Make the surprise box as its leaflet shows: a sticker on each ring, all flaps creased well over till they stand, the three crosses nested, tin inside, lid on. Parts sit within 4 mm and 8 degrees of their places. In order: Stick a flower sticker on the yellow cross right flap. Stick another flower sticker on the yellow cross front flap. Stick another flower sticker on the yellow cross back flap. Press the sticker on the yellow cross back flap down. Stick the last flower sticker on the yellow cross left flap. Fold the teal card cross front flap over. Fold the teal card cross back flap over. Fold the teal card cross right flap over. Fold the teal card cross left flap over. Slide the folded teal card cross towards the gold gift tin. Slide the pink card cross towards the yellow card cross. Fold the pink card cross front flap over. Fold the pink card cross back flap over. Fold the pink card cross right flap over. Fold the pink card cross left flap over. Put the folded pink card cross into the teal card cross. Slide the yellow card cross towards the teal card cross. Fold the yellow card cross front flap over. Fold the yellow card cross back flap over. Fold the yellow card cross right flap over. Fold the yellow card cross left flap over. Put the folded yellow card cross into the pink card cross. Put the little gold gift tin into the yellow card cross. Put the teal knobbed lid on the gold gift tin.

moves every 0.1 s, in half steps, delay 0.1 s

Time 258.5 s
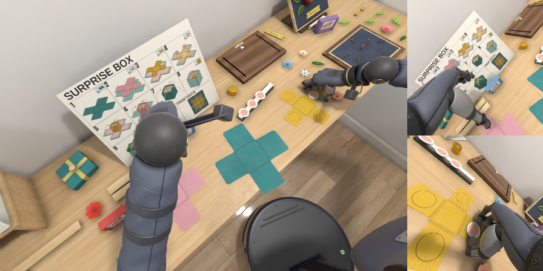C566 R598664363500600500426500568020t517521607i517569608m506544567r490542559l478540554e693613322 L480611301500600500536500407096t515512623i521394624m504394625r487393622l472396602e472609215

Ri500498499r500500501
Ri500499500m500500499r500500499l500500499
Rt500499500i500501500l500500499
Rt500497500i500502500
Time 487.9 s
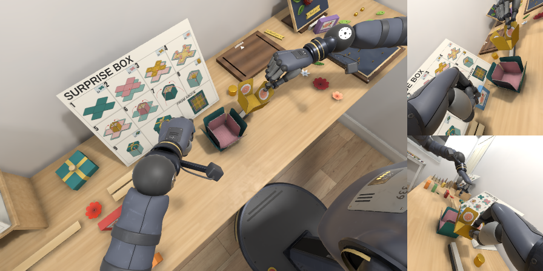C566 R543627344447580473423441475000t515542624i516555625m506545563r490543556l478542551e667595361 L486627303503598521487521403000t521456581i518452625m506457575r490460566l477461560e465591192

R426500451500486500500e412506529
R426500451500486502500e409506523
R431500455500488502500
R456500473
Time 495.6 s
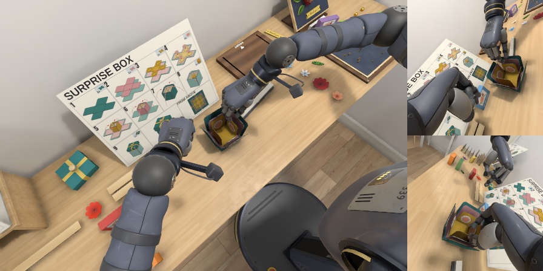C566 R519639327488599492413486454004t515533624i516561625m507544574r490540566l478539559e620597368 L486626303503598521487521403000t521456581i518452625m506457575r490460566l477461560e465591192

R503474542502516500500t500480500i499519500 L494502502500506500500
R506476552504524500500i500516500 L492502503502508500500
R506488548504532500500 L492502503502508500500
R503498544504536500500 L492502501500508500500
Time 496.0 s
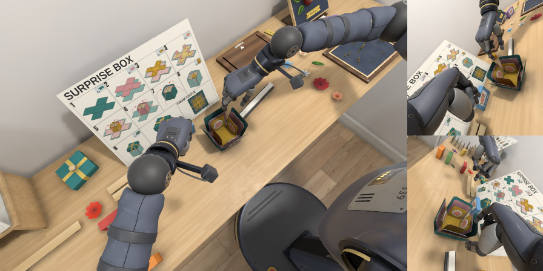C566 R519635337487599496407487466032t515514624i515579625m507544574r490540566l478539559e623595369 L484627304504598521483522404000t521456581i518452625m506457575r490460566l477461560e465591192

R501500544504536500500 L492502501500508500500
R503500544504536500500 L490502501502508500500
R503500544506536500500 L492502503502508500500
R503500544506536498500 L492502503500508500500
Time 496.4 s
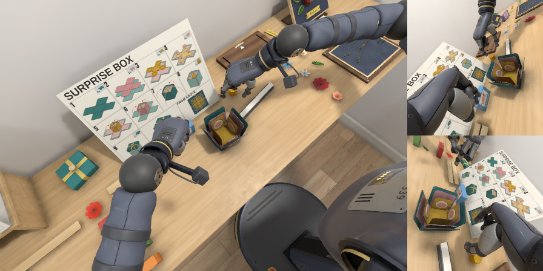C566 R520635347487599502401488493035t515512624i515581625m507544574r490540566l478539559e627593370 L483627304505597522477523405000t521456581i518452625m506457575r490460566l477461560e465591192

R503500544504536498500 L492502501500508500500
R503500544504536500500 L492502501500508500500
R503500542506536500500 L492502501502508500500
R501504540506536500500e492496501 L492502503502508500500
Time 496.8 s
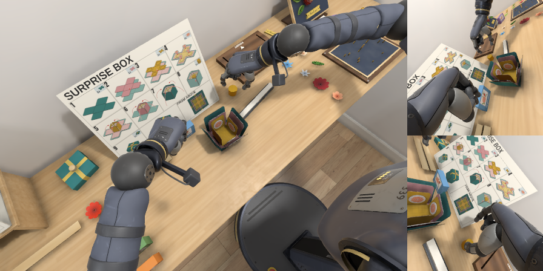C566 R521635357490599509403488520035t515512624i515581625m507544574r490540566l478539559e627594370 L481628304507597522471523407000t521456581i518452625m506457575r490460566l477461560e464592193

R501512536506534500500 L492502501500506500500
R502520530504534498500 L492502501500508500500
R502526524504536498500 L492502503500508500500
R499532518506536500500 L492502503500508498500
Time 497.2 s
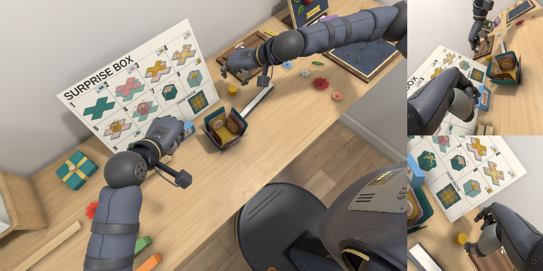C566 R521638365494599514412488545035t515512624i515581625m507544574r490540566l478539559e624594369 L479628304508597522466523409000t521456581i518452625m506457575r490460566l477461560e464592194

R499540512506536500500 L492502501502508498500
R501542512504536498500 L492502501502508500500
R501542510504534498500 L492502503500506500500
R500530506504524500500 L496502502500504500500
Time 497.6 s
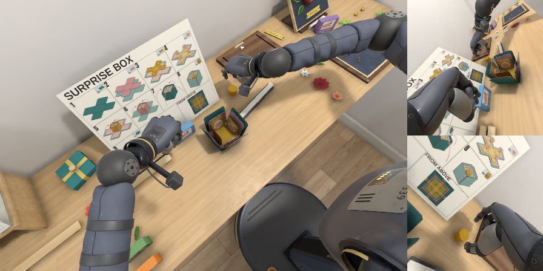C566 R521648368500598519429487570035t515512624i515581625m507544574r490540566l478539559e616602366 L477629305510597522460524412000t521456581i518452625m506457575r490460566l477461560e464594195

R500512502
hold
hold
R502514500
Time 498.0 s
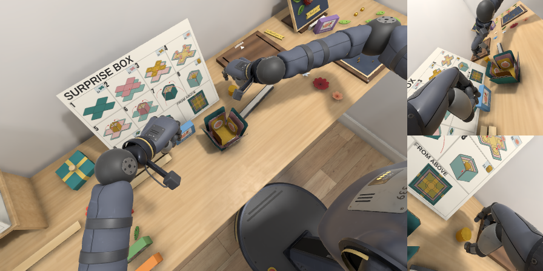C566 R521650368501598520433486572035t515512624i515581625m507544574r490540566l478539559e615603366 L477629305510597522459524412000t521456581i518452625m506457575r490460566l477461560e464594196

R502530498e502508498
R504534498
R502530498
R502518500
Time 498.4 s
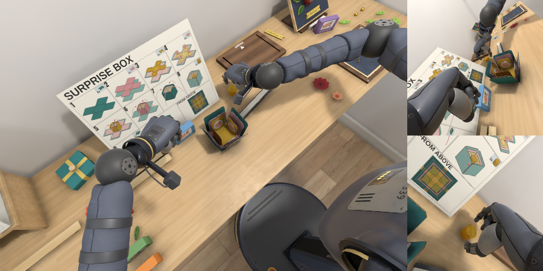C566 R522655368501598520432486572035t515512624i515581625m507544574r490540566l478539559e615604365 L477629305510597522459524412000t521456581i518452625m506457575r490460566l477461560e464594196

hold
R500500500
hold
Rt500505500i500496500
Rt500513500i500488500
Ri500488500
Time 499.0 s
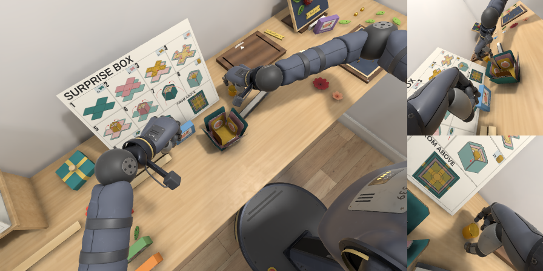C566 R522657368501598520432486572033t515513624i515580625m507544574r490540566l478539559e616606365 L477629305510597522459524412000t521456581i518452625m506457575r490460566l477461560e464594196

Rt500510500i500490500
Rt501502499i501497499
Rt501506498i501493498m500500497r500500497l501500498
hold
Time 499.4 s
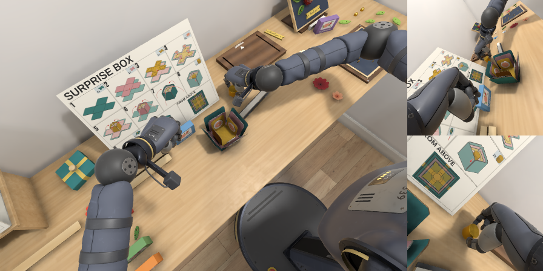C566 R522657368501598520432486572019t515523624i515570625m507544574r490540566l478539559e616606365 L477629305510597522459524412000t521456581i518452625m506457575r490460566l477461560e464594196

Rt500508499i500493499m500500497r500500497l501500497
Ri501493499m500500497r500500497
Rm500500497r500500497l500500498
Rm500500497r500500497l500500498
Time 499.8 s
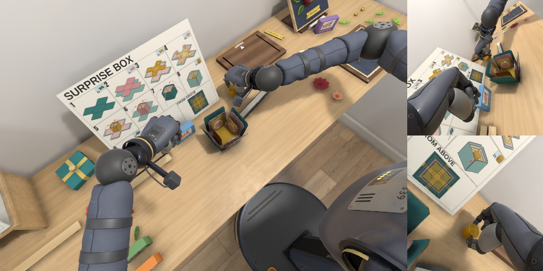C566 R522657368501598520432486572018t515524624i515569625m507544570r490540562l479539556e616606365 L477629305510597522459524412000t521456581i518452625m506457575r490460566l477461560e464594196

hold
Rm500500497r500501497l500501498 Lt500500507i498491502
Lt498509529i497473504
Rm500500497l500501498 Lt495533542i497460503l501500500
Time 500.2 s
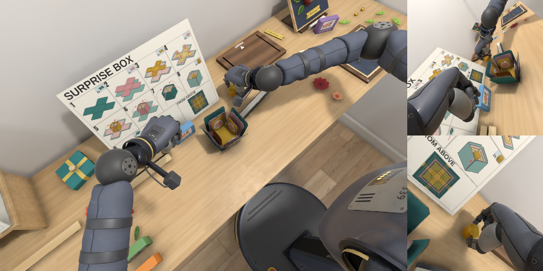C566 R522657368501598520432486572018t515524624i516569625m507544566r490540558l479540553e616606365 L477629305510597522459524412000t521455586i517448626m506457575r490460566l477461560e464594196

Rr500501498l500501498 Lt495551533i499452498
Lt497544513l501500500
Rm500501499r499501499l500501499 Lt499526500i501482496
Lt499511498
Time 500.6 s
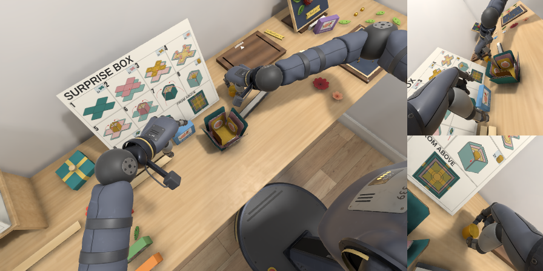C566 R522657368501598520432486572018t515524624i516569625m507544564r490541556l478541551e616606365 L477629305510597522459524412063t515505625i515398625m506457575r490460566l478461560e464594196

Rm500501499r500502499 Lt500504499
R500494498 Lt500495501i500504501
R500460494 Lt500489501i499512501
R497424486 Lt500488501i499512501
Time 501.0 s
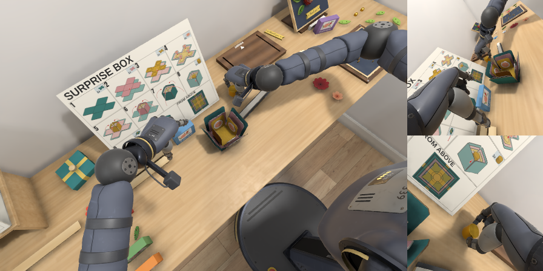C566 R522656368501598520432486572019t515524624i516569625m507545563r490543555l478542551e616606365 L477629305510597522459524412065t515508624i515400626m506457575r490460566l478461560e464594196

R496412476e485456509 Lt500488500i500509499
R493418462 Lt500489500i500509499
R486440443500502498500 Lt500488500i500510500
R482466423500504498500 Lt500489500i500512500
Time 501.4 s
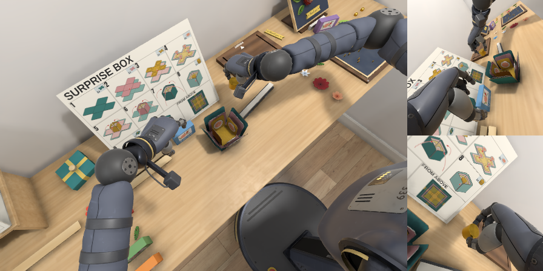C566 R520638361501598520433486572019t515524624i516569625m507545563r490543555l478542551e613598367 L477629305510597522459524412042t515493625i515415625m506457575r490460566l478461560e464594196

R480484413500504500500 Lt500490500i500512500
R479496409500504500500e434502475 Lt500491500i500512500
R479502409500504500500 Lt500491500i500512500
R479502409500504500500 Lt500491500i500512500
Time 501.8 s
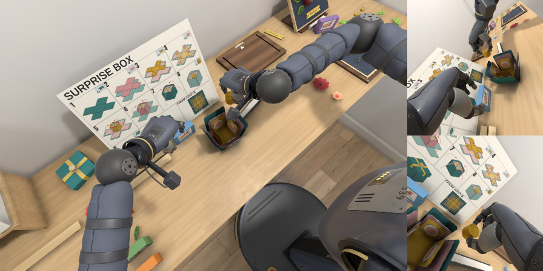C566 R516635342501598520435486575019t515524624i516569625m507545563r490543555l478542551e599597362 L477629305510597522459524412022t515480625i515430626m506457574r490460566l478461560e464594196

R479504409500504500500e429494461 Lt500489500i500506500
R482502415500504500500e431466463 Lt500497499i500504499
R490500449e458470477 Lt501487496i502515495m500500498r500500498l501500498
R497500484 Lt500499499i500502499m500499500r500500501l501500500
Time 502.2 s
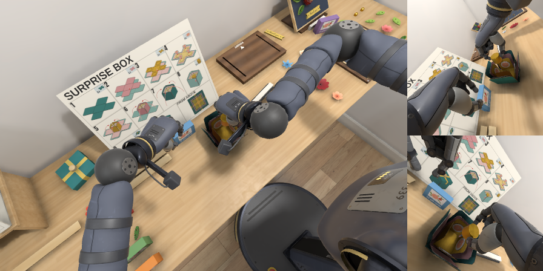C566 R512635323502598520437485576019t515524624i516569625m507545563r490543555l478542551e584595354 L477629305510597522459524412007t515470624i516439625m506457574r490460566l478461560e464594196

Rt502508499 Lt501489497i502509497m500500498r500500499l500500499
Lt502482493i503515493m500500497r500500497l500500498
Lt503477491i504521490r500500497l501500497
Lt499507503i497490503m500500502r500500502l500500501
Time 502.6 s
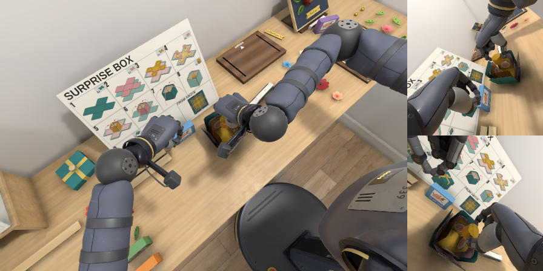C566 R512635323502598520437486576018t516524624i516570625m507545563r490543555l478542551e582594353 L477629305510597522459524412000t516460621i518450622m506456571r490460563l479461558e464594196

L500500498t500507503i498492503r500500502l500500502
Lt499508503i498490504r500500502
Li499494502r500500501
R502498502
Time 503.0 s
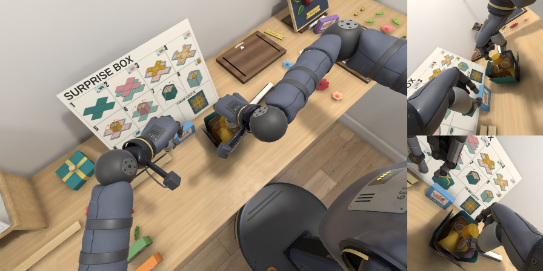C566 R512635322502598520437486576018t516524624i516570625m507545563r490543555l478542551e582594353 L477629305510597522459524412003t515467624i516440626m506456574r490460565l478461559e464594195

Rt500507498
hold
R500500500 Lt501499500
hold
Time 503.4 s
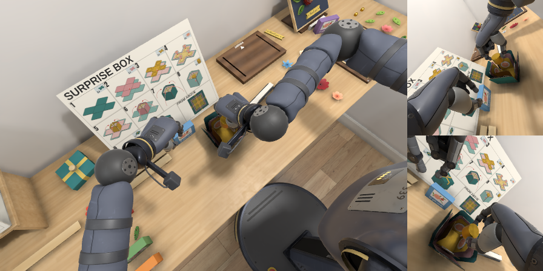C566 R512635323502598520437486576018t516524624i516570625m507545563r490543555l478542551e582594353 L477629305510597522459524412005t515468625i515439626m506456574r490460566l478461559e464594195

R500508500
R500522500
R500538500
R500552500
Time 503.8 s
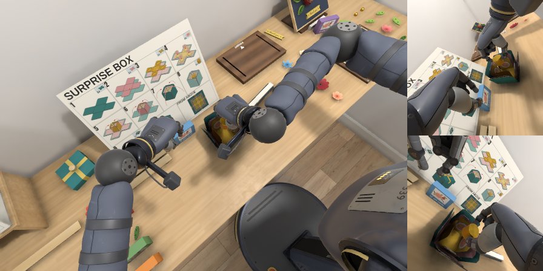C566 R512638323502598520437486576018t516524624i516570625m507545563r490543555l478542551e582595353 L477629305510597522459524412005t515467625i515439626m506456574r490460566l478461559e464594195

R502558500
R502556500e504524496
R500546500e502516496
R500536500
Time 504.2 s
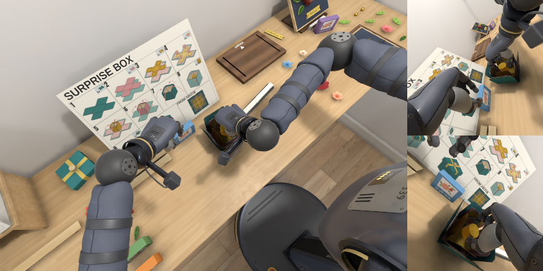C566 R512651323502598520437486576018t516524624i516570625m507545563r490543555l478542551e583601352 L477629305510597522459524412004t515467625i515439626m506456574r490460566l478461559e464594195

R500526500
R500516500
R502510500
hold
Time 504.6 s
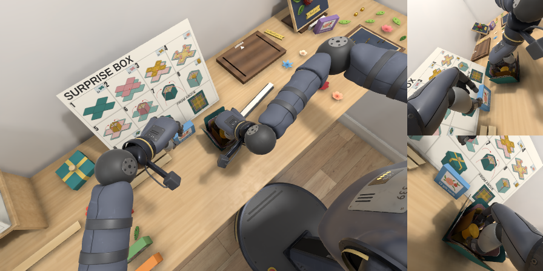C566 R512656323502598520437486576018t516524624i516570625m507545563r490543555l478542551e584604351 L477629305510597522459524412004t515467625i515439626m506456574r490460566l478461559e464594195

R500500500
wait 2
Rt499507499i501492499
hold
R500500498
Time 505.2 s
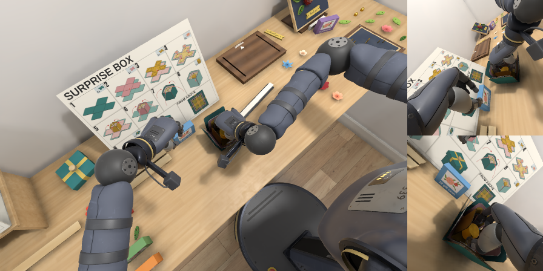C566 R512656323502598520437486576018t515524624i516570625m507545563r490543555l478542551e584604351 L477629305510597522459524412004t515467625i515439626m506456574r490460566l478461559e464594195

hold
hold
hold
Rt500504499i500496499
Rt500499500i500499500
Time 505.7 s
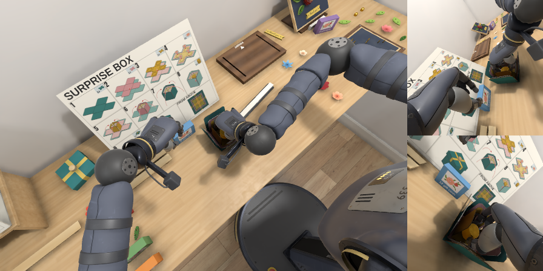C566 R512656323502598520437486576019t514524624i516569626m507545563r490543555l478542551e584604351 L477629305510597522459524412004t515467625i515439626m506456574r490460566l478461559e464594195

Rt500498500i500502500
Rt500497500i500503500
Ri500503500
Rt500498500
